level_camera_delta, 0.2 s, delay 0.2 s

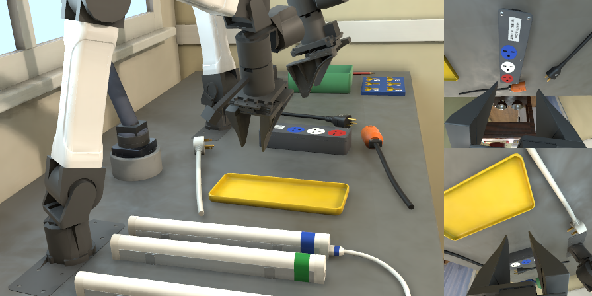R 37 328 889, 9 95 29, -86 -7 51, 40. L 168 274 1066, 31 95 -8, 47 -7 88, 75. Camera 404, -2 35 94, 100 6 0

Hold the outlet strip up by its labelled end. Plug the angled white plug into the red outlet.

R453508553507469496500 L457518501491501487500
